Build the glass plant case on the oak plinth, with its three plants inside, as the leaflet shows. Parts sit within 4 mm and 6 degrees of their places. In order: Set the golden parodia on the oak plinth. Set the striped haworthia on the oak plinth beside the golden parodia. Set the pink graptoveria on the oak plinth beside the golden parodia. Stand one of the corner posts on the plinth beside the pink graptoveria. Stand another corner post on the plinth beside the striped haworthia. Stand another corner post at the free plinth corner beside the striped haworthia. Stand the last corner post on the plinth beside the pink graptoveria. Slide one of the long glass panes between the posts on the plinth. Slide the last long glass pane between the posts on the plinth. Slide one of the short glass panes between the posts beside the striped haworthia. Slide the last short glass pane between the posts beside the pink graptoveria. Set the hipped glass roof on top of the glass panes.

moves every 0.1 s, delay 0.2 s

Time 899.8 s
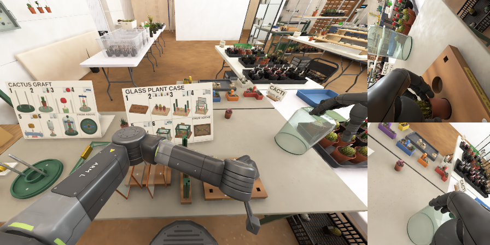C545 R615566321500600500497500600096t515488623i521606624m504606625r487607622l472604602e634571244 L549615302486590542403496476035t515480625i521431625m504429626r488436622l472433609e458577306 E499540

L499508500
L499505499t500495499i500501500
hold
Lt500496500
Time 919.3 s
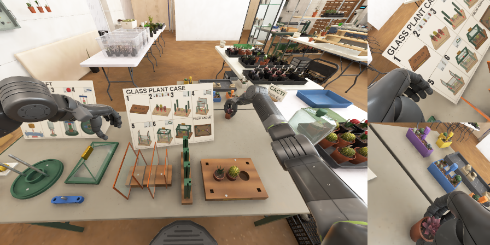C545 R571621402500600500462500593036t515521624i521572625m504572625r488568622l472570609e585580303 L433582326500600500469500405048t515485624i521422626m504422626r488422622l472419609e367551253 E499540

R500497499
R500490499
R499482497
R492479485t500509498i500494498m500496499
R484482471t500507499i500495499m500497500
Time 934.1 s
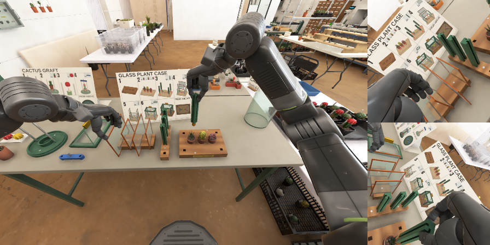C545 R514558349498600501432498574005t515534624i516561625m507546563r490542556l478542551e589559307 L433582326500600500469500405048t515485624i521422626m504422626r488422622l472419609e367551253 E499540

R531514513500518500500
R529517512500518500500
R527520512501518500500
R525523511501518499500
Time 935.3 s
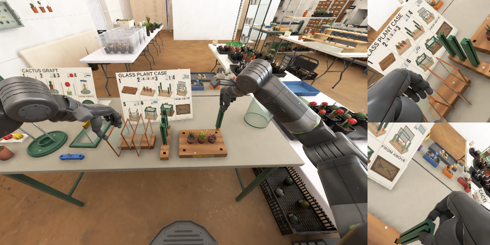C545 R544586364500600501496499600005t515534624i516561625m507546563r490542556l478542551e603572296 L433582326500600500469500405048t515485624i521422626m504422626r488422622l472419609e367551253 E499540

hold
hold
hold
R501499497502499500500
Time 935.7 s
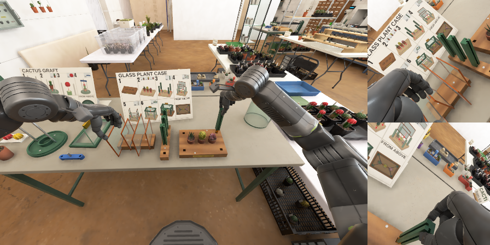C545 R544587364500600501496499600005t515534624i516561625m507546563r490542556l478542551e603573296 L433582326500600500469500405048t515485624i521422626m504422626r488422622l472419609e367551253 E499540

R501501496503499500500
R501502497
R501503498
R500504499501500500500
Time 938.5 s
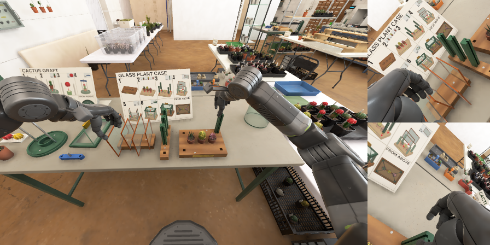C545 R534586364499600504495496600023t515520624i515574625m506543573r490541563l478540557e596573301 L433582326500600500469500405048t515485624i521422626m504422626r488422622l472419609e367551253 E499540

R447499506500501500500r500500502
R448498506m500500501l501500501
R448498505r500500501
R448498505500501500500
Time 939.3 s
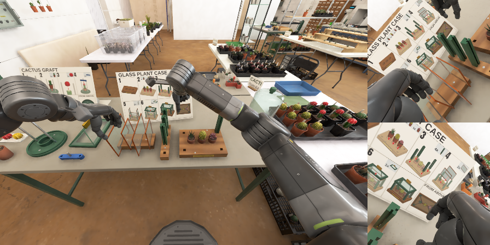C545 R487585370500600502497498600024t515520624i515574625m506543574r490540566l479539560e556566312 L433581326500600500469500405048t515485624i521422626m504422626r488422622l472419609e367551253 E499540

R475498502e477485500
R489498501e489490500
hold
hold
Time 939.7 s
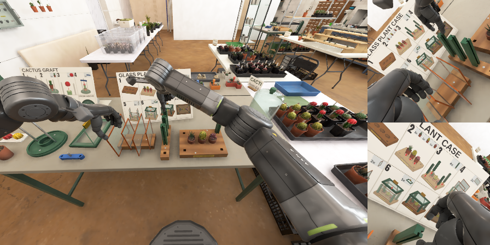C545 R475585371500600501497499600024t515520624i515574625m506543574r490540566l479539560e545560312 L433582326500600500469500405048t515485624i521422626m504422626r488422622l472419609e368551253 E499540

hold
R501508499t500502500i500499500e502500501
R501516499t500505500i500496500e505499501
R502519499e506500501
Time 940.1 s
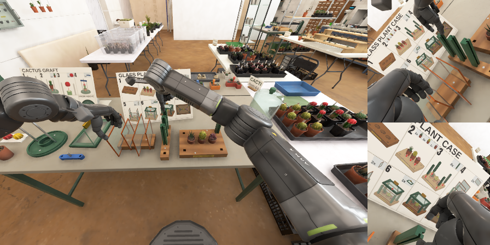C545 R475587371500600502497498600023t515521624i515574625m506543574r490540566l479539560e546560312 L433582326500600500469500405048t515485624i521422626m504422626r488422622l472419609e367551253 E499540

R502516499t500504500i500496500e504498501
R502511499t500504500i500496500e501499501
hold
Rt500504500i500496500
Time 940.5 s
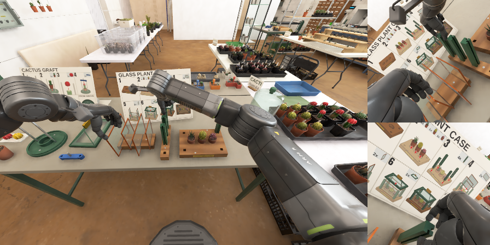C545 R475594371500600502497498600015t515526624i516569625m506543574r490540566l479539560e548560313 L433581326500600500469500405048t515485624i521422626m504422626r488422622l472419609e367551253 E499540

Rt500504500
R501498499t500504500i500496500
Rt500504500i500496500
Rt500504500i500496500
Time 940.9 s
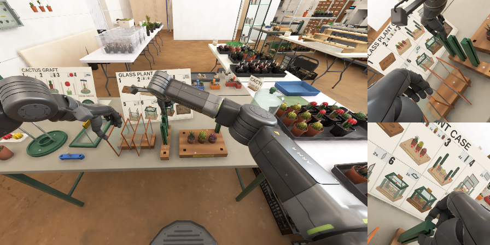C545 R475594371500600502497498600009t515531624i516565625m506543574r490540566l479539560e548560313 L433581326500600500469500405048t515485624i521422626m504422626r488422622l472419609e367551253 E499540

Rt499500500i499500500
R501497499t501516495i502484495m500500498r500500499l500500499
R501490499t504532485i506469485m500500497r500500497l501500497e499489501
R501480499t506542476i508460476m500500497e498479502
R501471499501498500500t506540477m500500497r500500497l501501497e500477501
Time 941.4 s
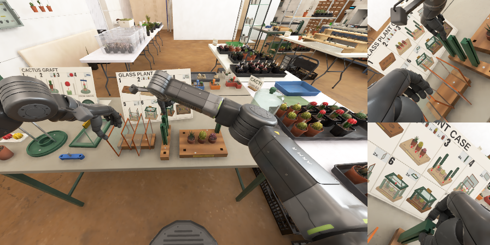C545 R475593371500600502497498600004t515534624i515562625m506543572r490540565l479539559e548558313 L433581326500600500469500405048t515485624i521422626m504422626r488422622l472419609e367551253 E499540

R501466498500494500500t506540477i509460476m500500497r500500497l501500497
R502463498500488500500m500500497l500500498
R502461499500484500500t505539478m500500497r500500497l500500498
R501460500500482500500
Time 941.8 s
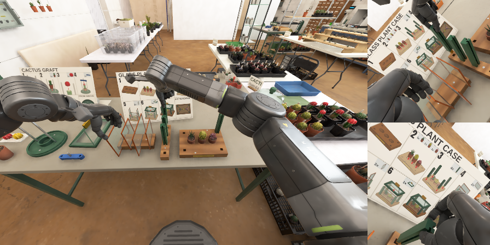C545 R475579371500600502487498599003t515536623i515563625m506543569r490540561l479539555e550549313 L433581326500600500469500405048t515485624i521422626m504422626r488422622l472419609e367551253 E499540

R501461499500482500500m500500497r500501497l500501498
R502463497500482500500
R503465496500482500500m500500497l500501498
R504469495500482500500m500501498r499501498
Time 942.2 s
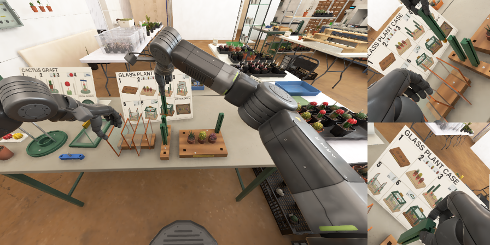C545 R475563371500600502461498592003t515536623i515563625m506544565r490541558l479540553e552542313 L433581326500600500469500405048t515485624i521422626m504422626r488422622l472419609e367551253 E499540

R506474493500482501500
R510477486500482501500e514492499
R515481478500482500500m500501499r500502499l500501499
R520492470500482500500
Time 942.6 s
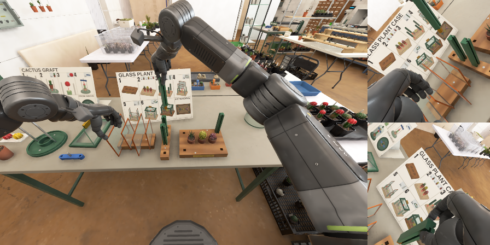C545 R478552367499600501438498578003t515536623i515563625m506544563r490542556l478541551e555538312 L433582326500600500469500405048t515485624i521422626m504422626r488422622l472419609e367551253 E499540

R522506466500483500500
R521515470499483500500
R517518475499482500500e521526499
R514521478499481500500
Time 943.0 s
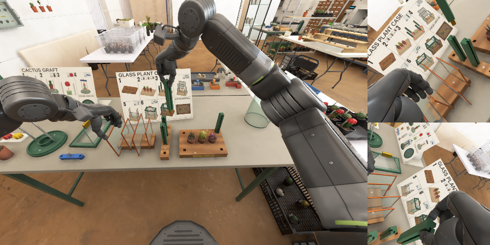C545 R486552355498600502419498559004t515536623i515563625m506545563r490543556l478542551e568544313 L433581326500600500469500405048t515485624i521422626m504422626r488422622l472419609e367551253 E499540

R513522480499482500500
R513524480499482500500
R514526479500482500500
R515528479500482500500
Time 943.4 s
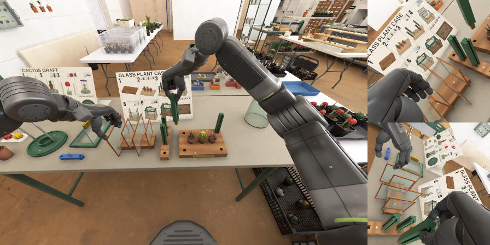C545 R492563346498600501406498534004t515536623i515563625m506545563r490543556l478542551e576555311 L433582326500600500469500405048t515485624i521422626m504422626r488422622l472419609e367551253 E499540

R515528478499482500500
R514528479499482500500
R513527481500483500500
R509525485500488500500
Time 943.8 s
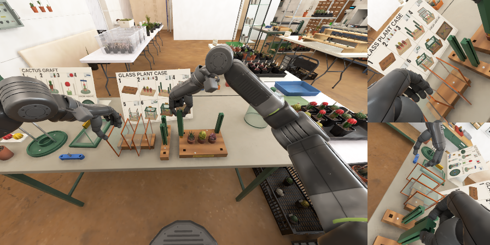C545 R498575338498600501400498508004t515536623i515563625m506545563r490543556l478542551e583566308 L433582326500600500469500405048t515485624i521422626m504422626r488422622l472419609e367551253 E499540

R505522491500494500500
R503517496
R502511499499499499500
R501505499
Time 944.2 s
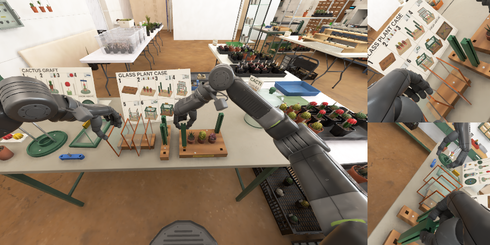C545 R500585334498600501400498496004t515536623i515563625m506545563r490543556l478542551e586573305 L433582326500600500469500405048t515485624i521422626m504422626r488422622l472419609e367551253 E499540

R501500499500500500500
hold
hold
R502500499500500501500
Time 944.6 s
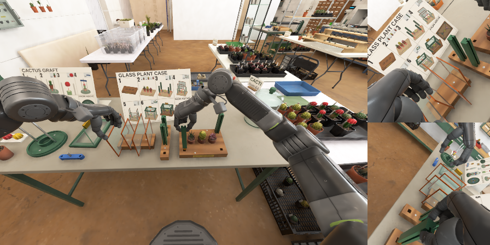C545 R500587334498600500400498496004t515536623i515563625m506545563r490543556l478542551e586573305 L433582326500600500469500405048t515485624i521422626m504422626r488422622l472419609e367551253 E499540

R503501499499500502500
R503501500499500503500
R503501500499499503500
R503502499
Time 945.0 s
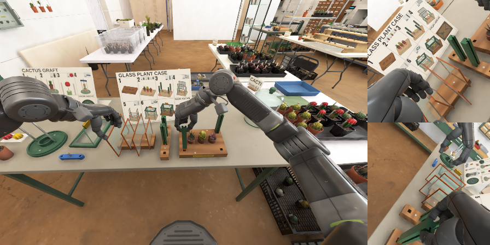C545 R501588334496600499400496496004t515536623i515563625m506545563r490543556l478542551e587575304 L433582326500600500469500405048t515485624i521422626m504422626r488422622l472419609e367551253 E499540

R502503499
R501504499
R501504499
hold
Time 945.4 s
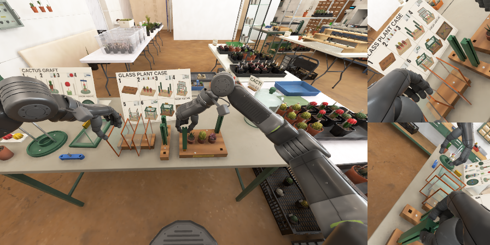C545 R501590334495600498400494495004t515536623i515563625m506545563r490543556l478542551e587576304 L433582326500600500469500405048t515485624i521422626m504422626r488422622l472419609e367551253 E499540

hold
hold
R501504499
R501508499
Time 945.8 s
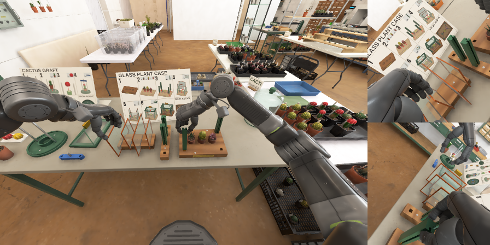C545 R501590334495600498400494495004t515536623i515563625m506545563r490543556l478542551e588577304 L433582326500600500469500405048t515485624i521422626m504422626r488422622l472419609e367551253 E499540

R501508499
R501506499
hold
hold
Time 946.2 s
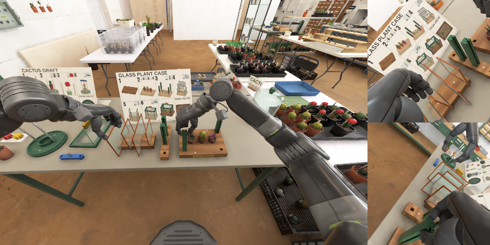C545 R501594334495600498400495495004t515536623i515563625m506545563r490543556l478542551e588579303 L433582326500600500469500405048t515485624i521422626m504422626r488422622l472419609e367551253 E499540

hold
R501501499t504530486i507467484
Rt501511496i502488496
Rt500499500i500501500
Ri500502500
Rt500499500i500502500
R501498499t500498500i500501500
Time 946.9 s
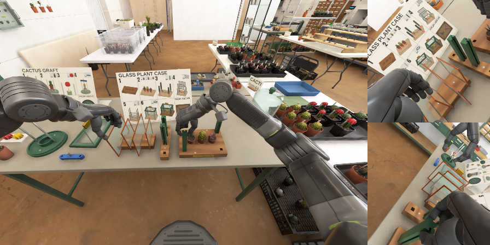C545 R501594334494600499400494495007t515534624i515565625m506545563r490543556l478542551e588579303 L433582326500600500469500405048t515485624i521422626m504422626r488422622l472419609e367551253 E499540

R501490499t500493500i500505500m500500502r500499501l500499501
R500481499t500486500i500510500m500499505r500499502l501497503
R494475501t500489500i500508500m500500506r500498506l500499504
R487472505i500503500m500500506r500499504l500499503
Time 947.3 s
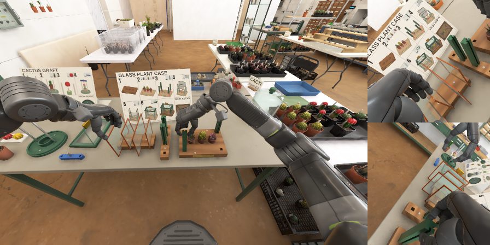C545 R501592334495600498400495495013t515529624i515569625m506545564r490543556l478541551e587577303 L433582326500600500469500405048t515485624i521422626m504422626r488422622l472419609e367551253 E499540

R474477510501501499500i500499500m500500505r500499507l501500505
R463485514501501498500t500500501m500499505r500499505
R458496515501500498500i500499500r500499504l501500504e461484514
R461506514501500498500
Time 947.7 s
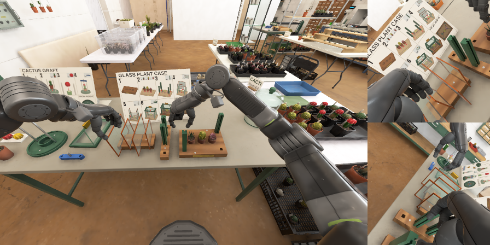C545 R492582338496600499400496496025t515520624i515574625m506544571r490541563l479539557e575570310 L433582326500600500469500405048t515485624i521422626m504422626r488422622l472419609e367551253 E499540

R472510510r500500501
R482508506501500500500
R493505502
R498501500
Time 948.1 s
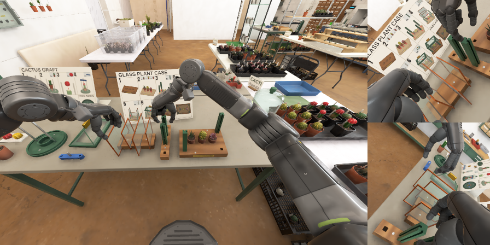C545 R478584343498600499400498496024t515520625i515574625m506544574r490540566l479539559e564567312 L433581326500600500469500405048t515485624i521422626m504422626r488422622l472419609e368551253 E499540

R501499499
hold
hold
hold
R501507499t501506500i500496500
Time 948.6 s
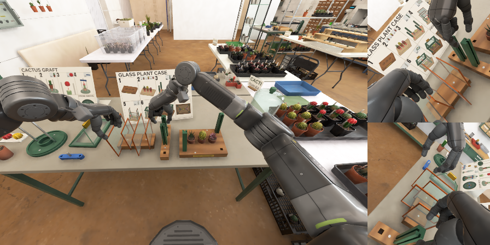C545 R476585343498600500400498496024t515520625i515574625m506544574r490540566l479539559e563567312 L433581326500600500469500405048t515485624i521422626m504422626r488422622l472419609e367551253 E499540

R501516499501500500500
R501519499t500506500i500496500
R501516499t500505500i500496500
R501509499t500505500i500496500
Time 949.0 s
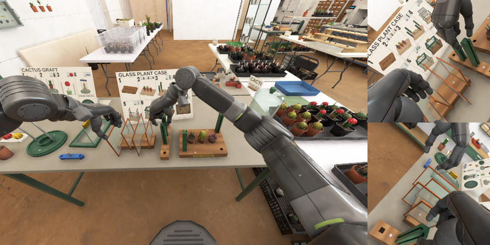C545 R476591343498600501400498496016t515526625i515570625m506544574r490540566l479539559e564570311 L433581326500600500469500405048t515485624i521422626m504422626r488422622l472419609e367551253 E499540

Rt500505500i500496500
R501500499t500505500i500495500
Rt500505500i500495500
Rt500503500i500495500
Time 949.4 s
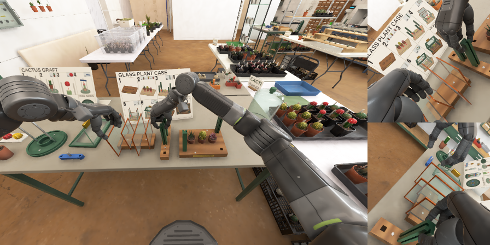C545 R476594343498600501400498496008t515532625i515565625m506544574r490540566l479539559e564572311 L433581326500600500469500405048t515485624i521422626m504422626r488422622l472419609e367551253 E499540

Rt501509497i501492498r500500499
Rt502526489i504476490m500500498r500500497l500500498
Rt505540478i507463479m500500497
R501497499t506542476i509460476m500500497r500500497l501500497
R501488499t506542476i509459476m500500497r500500497
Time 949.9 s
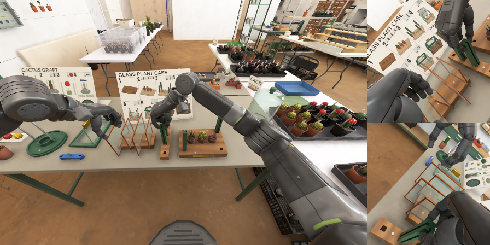C545 R476594343498600501400498496004t515534624i515563625m506544573r490540564l479539558e564572311 L433581326500600500469500405048t515485624i521422626m504422626r488422622l472419609e367551253 E499540

R502479500m500500497r500500497l501500498
R508476504m500500497r500500497l500500498
R515477509m500500497r500500497l500500498
R528483519
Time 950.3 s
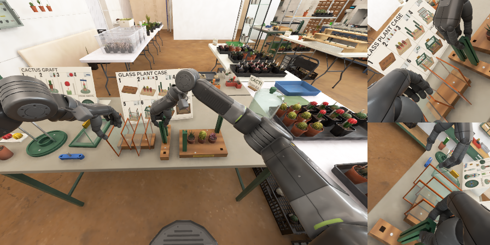C545 R477589344498600501400498496003t516536624i515563625m506544569r490540561l479539555e564568312 L433581326500600500469500405048t515485624i521422626m504422626r488422622l472419609e367551253 E499540

R538489527t505540477m500500497r500501498l500501498
R543491530
R539493527i509458475m500500497r499501498l500501498
R528500519
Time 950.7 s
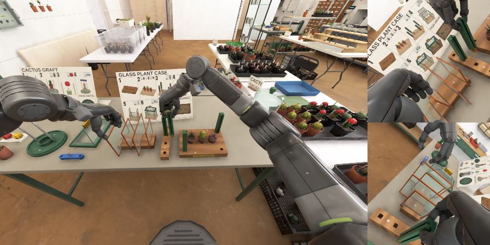C545 R489583354498600500400498496003t515536624i515563625m507544565r491540558l479540553e569565312 L433581326500600500469500405048t515485624i521422626m504422626r488422622l472419609e367551253 E499540

R515509509
R506512503m500501499r500502499l500501499
R502510500e502502499
R501505499
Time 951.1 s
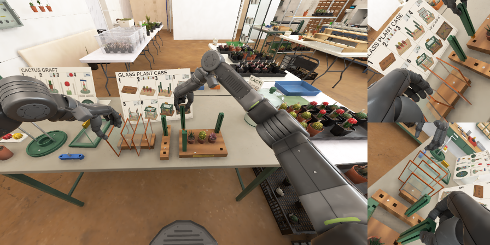C545 R499584361498600500400498496003t515536624i515563625m507544563r490541557l479541552e571565311 L433581326500600500469500405048t515485624i521422626m504422626r488422622l472419609e367551253 E499540

hold
hold
hold
R502499499499500501500
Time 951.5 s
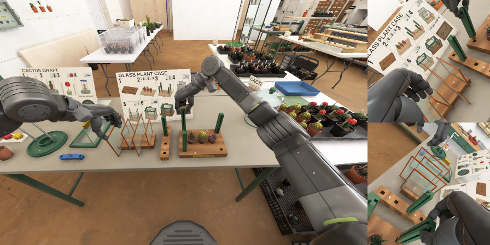C545 R499587361498600501400498496004t515536624i515563625m507545563r490543556l478542551e572566311 L433582326500600500469500405048t515485624i521422626m504422626r488422622l472419609e367551253 E499540

R503501499499500502500
R503502499500500503500
R503502499
R503503499500500501500
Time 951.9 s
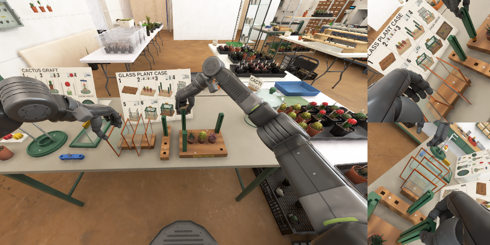C545 R500588361496600500400496495004t515536624i515563625m507545563r490543556l478542551e573567311 L433582326500600500469500405048t515485624i521422626m504422626r488422622l472419609e367551253 E499540

R502503499
R501503499
R501503499
R501502499
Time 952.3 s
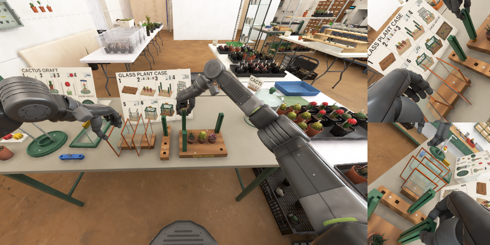C545 R500590361495600500400495495004t515536624i515563625m507545563r490543556l478542551e573568310 L433582326500600500469500405048t515485624i521422626m504422626r488422622l472419609e367551253 E499540

hold
hold
hold
R501503499
R501507499
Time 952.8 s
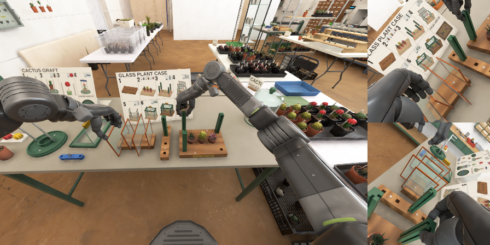C545 R500591361495600500400495496004t515536624i515563625m507545563r490543556l478542551e573569310 L433582326500600500469500405048t515485624i521422626m504422626r488422622l472419609e367551253 E499540

R501508499
R501505499
R501502499
hold
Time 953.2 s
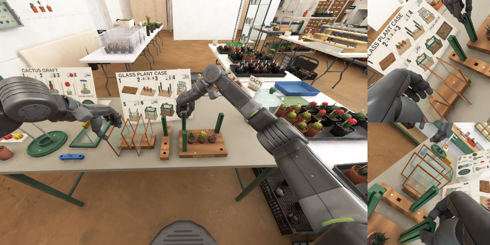C545 R500594361495600500400495495004t515536624i515563625m507545563r490543556l478542551e573571310 L433582326500600500469500405048t515485624i521422626m504422626r488422622l472419609e367551253 E499540

hold
R501500499t502522491i504476491
Rt501500500i500499500
Rt500499500i500501500
Rt500499500i500502500
Rt500499500i500502500
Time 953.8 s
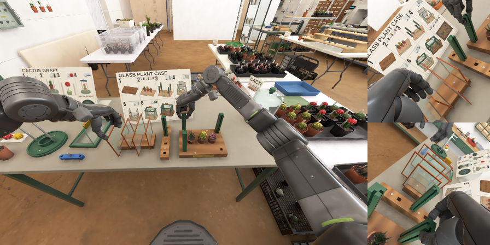C545 R500594362495600500400495496007t515534624i515565626m507545562r490543556l478542551e573571310 L433582326500600500469500405048t515485624i521422626m504422626r488422622l472419609e367551253 E499540

R501498499t500498500i500502500
R501490499t500489500i500508500m500499504r500500503l500499503
R500481498t500487500i500509500m500498507r500499504
R495475498t500490500i500506500m500499508r500498507l501498506
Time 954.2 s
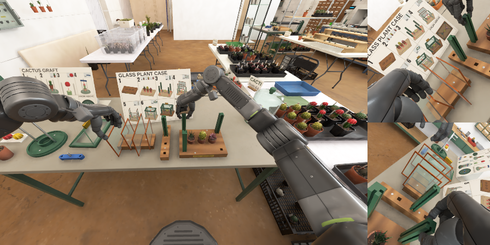C545 R500593361495600500400495496012t515530624i515569626m507545563r490543557l478541551e573570310 L433582326500600500469500405048t515485624i521422626m504422626r488422622l472419609e367551253 E499540

R488473497t500496500i500500499m500500506
R475477495500500499500i500498500m500500505r500501503l500500503
R463484493500500498500i500499500r500500502l500500502
R458495492r500500502l500500502
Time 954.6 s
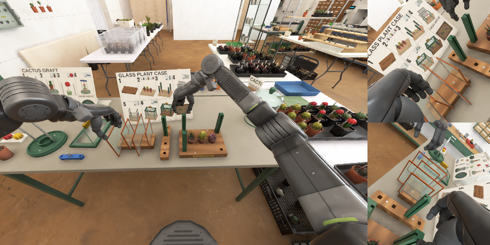C545 R494583360495600500400495495023t515520624i515573625m507543572r490541563l479539557e568564312 L433582326500600500469500405048t515485624i521422626m504422626r488422622l472419609e367551253 E499540

R461506492501500498500r500499502
R471509494e480498501
R483507496
R493504498
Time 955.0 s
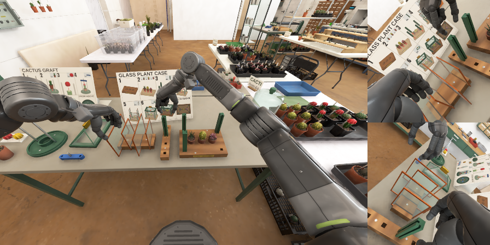C545 R477585357499600500400499495023t515520624i515573625m507543574r490541566l478539559e557562313 L433582326500600500469500405048t515485624i521422626m504422626r488422622l472419609e368551253 E499540

hold
hold
hold
R501507499t500505500i500495500
R501516499
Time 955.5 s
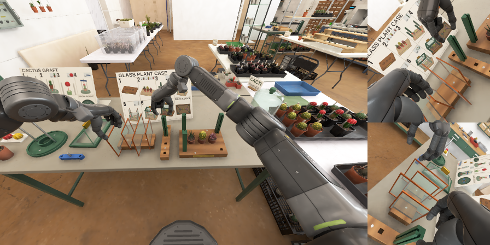C545 R476586357498600500400498495023t515520624i515573625m507543574r490541566l478539559e555562313 L433582326500600500469500405048t515485624i521422626m504422626r488422622l472419609e367551253 E499540

R501519499t500505500i500495500
R501517499t500504500i500495500
R501510499t500504500i500495500
Rt500504500i500495500
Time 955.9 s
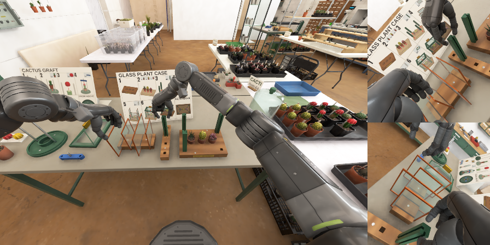C545 R476592357498600500400498495015t515526624i515568625m507543574r490541566l478539559e556567312 L433582326500600500469500405048t515485624i521422626m504422626r488422622l472419609e367551253 E499540

Rt500504500i500495500
Rt500504500i501494500
Rt500502500i501494500
Rt501515495i502484494m500500499r500500499l501500499
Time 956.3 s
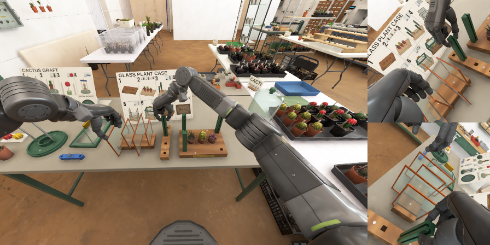C545 R476594357498600500400498495008t515530624i515563626m507543574r490541566l478539559e556567312 L433582326500600500469500405048t515485624i521422626m504422626r488422622l472419609e367551253 E499540

Rt504532486i506470485m500500497r500500497l501500498
Rt506544476i509461474l501500497
R501496499t506542477i509461476m500500497r500500497
R501488499t506543477i509460475m500500497r500500497l500500498
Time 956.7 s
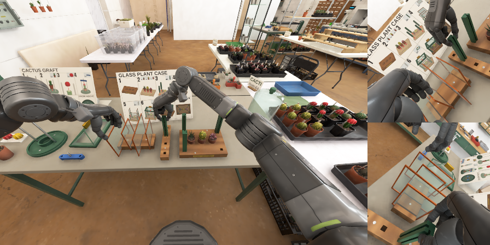C545 R476594357498600500400498495005t515531624i516559625m507543572r490541564l479539558e556567312 L433582326500600500469500405048t515485624i521422626m504422626r488422622l472419609e367551253 E499540

R501478499500501500500m500500497l500500498
R503474498500504500500t505541477i509459474m500500497r500500497l500500498
R506475497500508500500
R510479496500513500500m500500497r500501497l500501498
